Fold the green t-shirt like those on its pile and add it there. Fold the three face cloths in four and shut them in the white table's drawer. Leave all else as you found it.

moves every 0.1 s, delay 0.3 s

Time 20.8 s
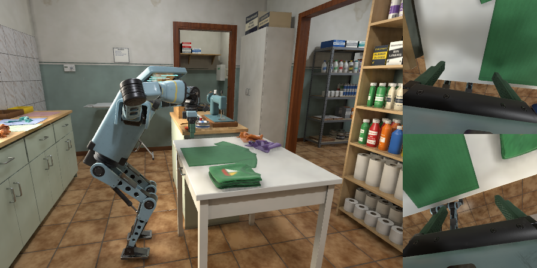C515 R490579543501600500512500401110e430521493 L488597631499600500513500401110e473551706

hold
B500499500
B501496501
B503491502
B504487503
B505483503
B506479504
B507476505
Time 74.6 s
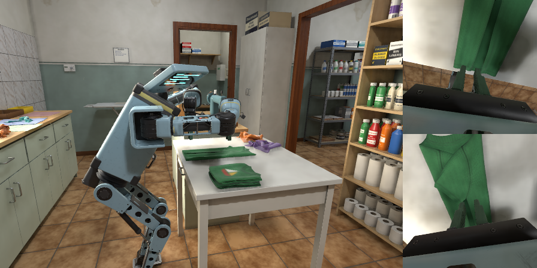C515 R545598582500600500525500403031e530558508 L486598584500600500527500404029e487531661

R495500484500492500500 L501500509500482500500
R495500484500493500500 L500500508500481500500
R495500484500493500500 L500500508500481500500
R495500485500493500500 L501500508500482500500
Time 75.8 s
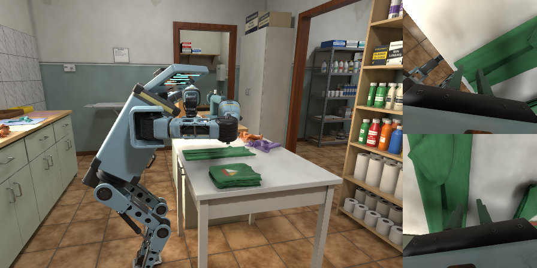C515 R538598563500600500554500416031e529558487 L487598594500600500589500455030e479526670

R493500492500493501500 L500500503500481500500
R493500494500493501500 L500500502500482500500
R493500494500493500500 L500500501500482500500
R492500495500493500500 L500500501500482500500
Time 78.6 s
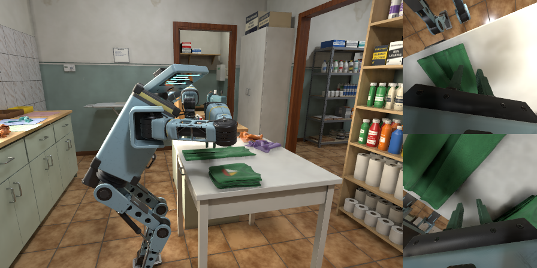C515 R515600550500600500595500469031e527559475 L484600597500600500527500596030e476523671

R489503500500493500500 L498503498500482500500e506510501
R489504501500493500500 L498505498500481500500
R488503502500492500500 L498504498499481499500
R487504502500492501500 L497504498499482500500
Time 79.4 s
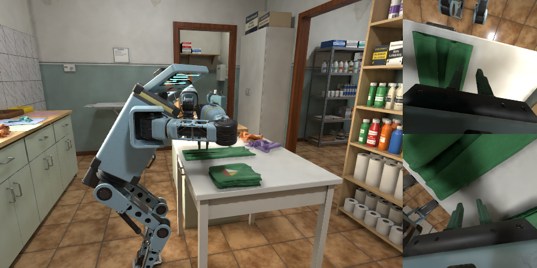C515 R505604551499600500600501491031e528560478 L482604596500600500471500596030e478524669

R486506504500493500500 L497506496500481500500e503496493
R486506504500493500500 L497507496500482500500e504498493
R486506505500493500500 L497507496500482500500e504498493
R486506505500493500500 L497506496500482500500e504498493
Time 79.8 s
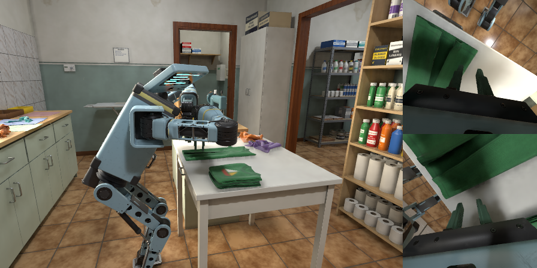C515 R499606553500600500600500502031e529562482 L481606594500600500445500584030e479522666

R485507505500492500500 L497507495499482500500e504499492
R485507506500492500500 L496507495499481500500
R486507506500493501500 L496507495500482500500
R489505505500495500500 L497506496500486500500
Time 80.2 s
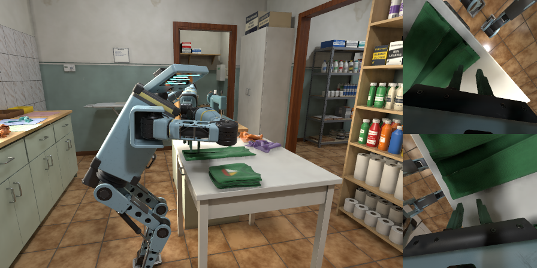C515 R493609555500600499599500514031e530563488 L480609592500600500424500565030e481522662

R492504503500496500500 L498504497500490500500
R495502502 L499502499500494500500
hold
hold
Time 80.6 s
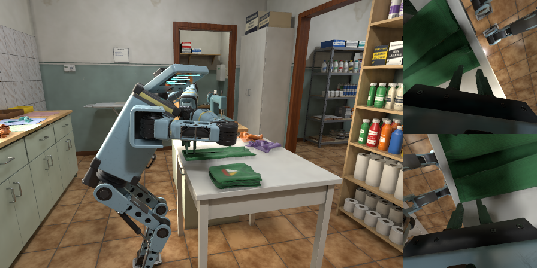C515 R488611557500600499597500522031e530565494 L478612590500600500411500546030e483521659

hold
R500504500 L500504500
R500508500501500500500 L500508500
R500512500 L500512500
R500515500 L500515499499501500500
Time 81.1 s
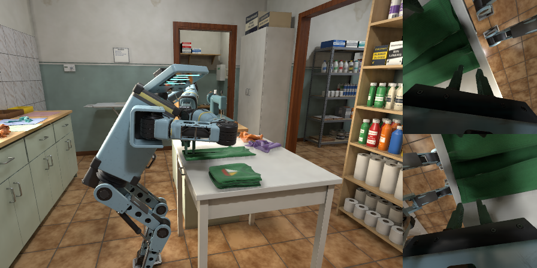C515 R487611557500600499597500523031e530566494 L478612590500600500411500545030e483522659

R500514501 L500513499
R500510501 L500510500
L500505500
hold
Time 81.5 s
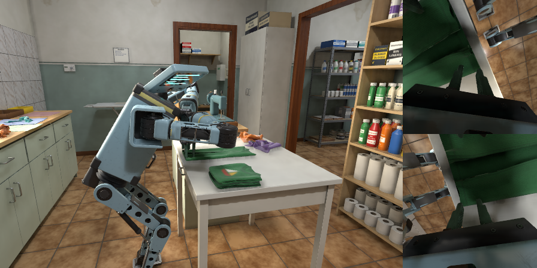C515 R487618557500600500597500523031e530570493 L478618590500600499411500546030e486526658

R500500500
hold
hold
R500501500 L500501500
R500502500 L500502500
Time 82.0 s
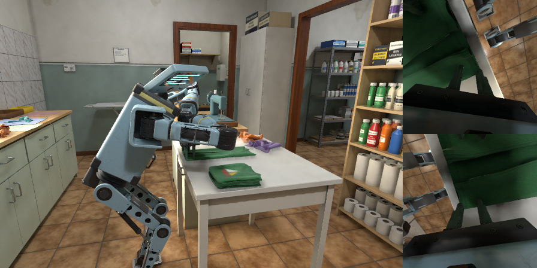C515 R487619557500600500597500523031e529570493 L478620590500600499411500546030e487527658

R500503500 L500503500
R500503500 L500503500
R500503500 L500503500
L500503500
L500503500
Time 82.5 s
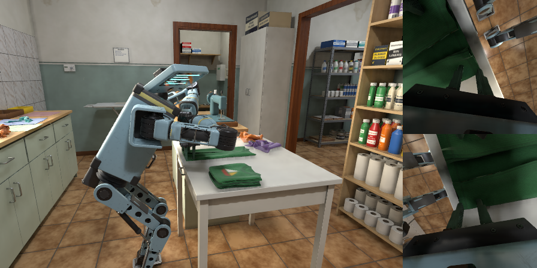C515 R487620557500600500597500523031e529571493 L478621590500600499411500546030e487527657

R500502500
L500502500
hold
hold
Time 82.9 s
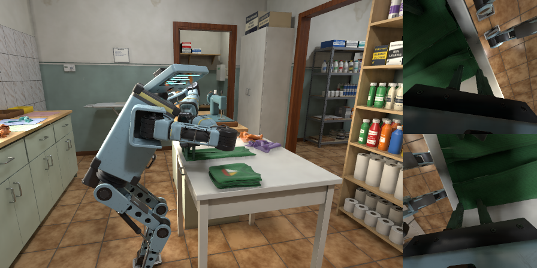C515 R487621558500600500597500523031e529571493 L478621590500600499411500546030e487528657

R501502499
hold
R500502500
hold
R500503500 L500503500
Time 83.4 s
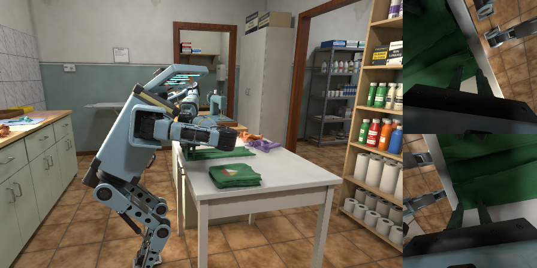C515 R487621557500600500597500523031e529572493 L478621590500600499411500546030e487528657

hold
L500502501
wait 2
R500502500500500500497 L500502500501500500497
R501503500 L501502500
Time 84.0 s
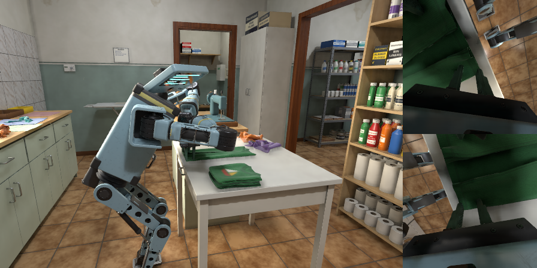C515 R487621557500600500597500523031e529572493 L478621590500600499411500546030e487528657

R502503500 L502503501500500500497
R502502500 L502503501
R503503500 L502502501500500500497
R503503501 L503502501
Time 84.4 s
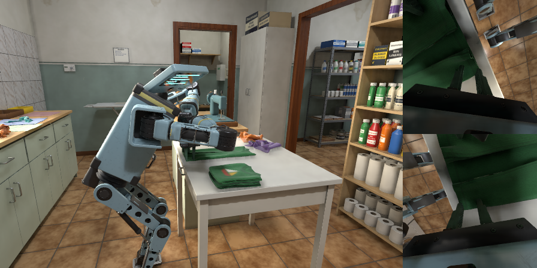C515 R487621557500600500597500523031e529572493 L478622590500600500411500546025e488528657

R503502501500500500497 L503503501500500500497
L503503501
R503503500500500499497 L503502501500500500497
R503503500 L503502501
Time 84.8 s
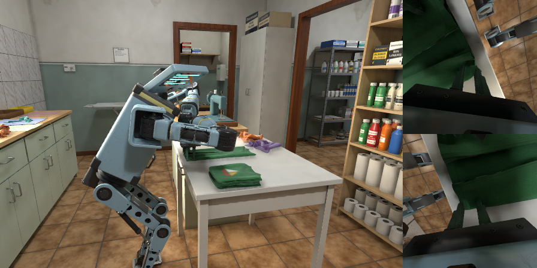C515 R488621558500600500597500523025e529572493 L479622590500600499411500546020e487528658

R503503500500500500497 L503503501501500500497
hold
R501502500500500500497 L502503501500500500497
hold
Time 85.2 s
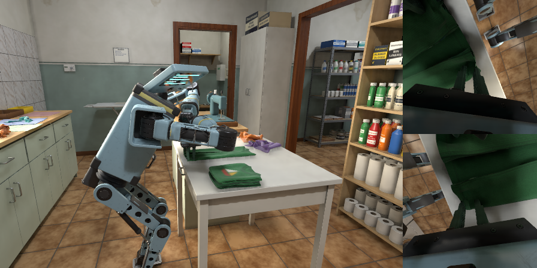C515 R489621558500600501597500523019e529572492 L479622590499600500411500546015e487528658

R501503500500500500497 L501502501500499500497
hold
R500503500500500500497 L501503501501500499497
hold
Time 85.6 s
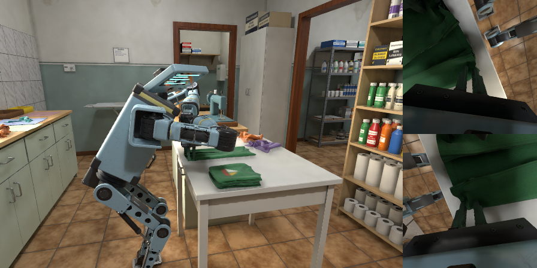C515 R489621558500600501597500523015e529572492 L480621591499600499411500546009e487529658

R500503500499500500497 L501503500500500500497
hold
R501503500500500500497
hold
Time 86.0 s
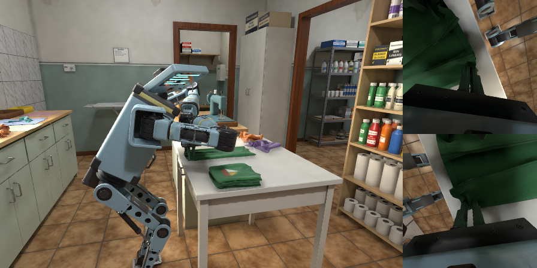C515 R489621558500600501597500523009e529572492 L480622591500600500411500546002e487528658

R500503500500500500497
L500503501500500500507
hold
L501503501500500500490
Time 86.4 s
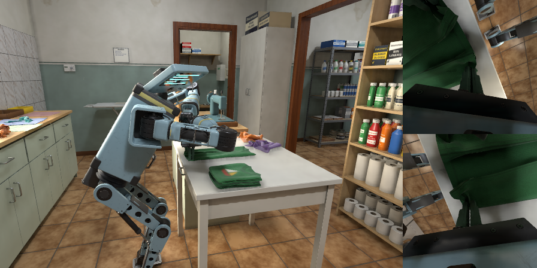C515 R489621558500600501597500523003e529572492 L480622591500600500411500545002e487528658

R501499499 L501499501
R503493499 L502493501
R505485499 L505484502501500500500
R507477500 L507477503
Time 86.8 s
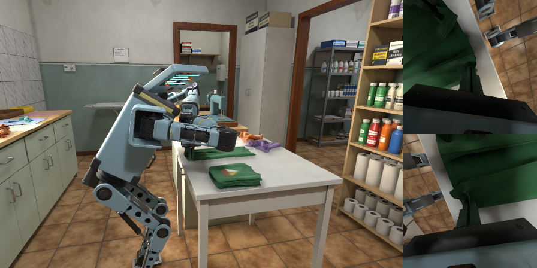C515 R489620558500600501597500523003e529571492 L480621591500600499411500545002e487528659

R510474501 L509474503
R512474502499501500500 L512474503
R515475503 L515475503e488488508
R517476504 L516476504
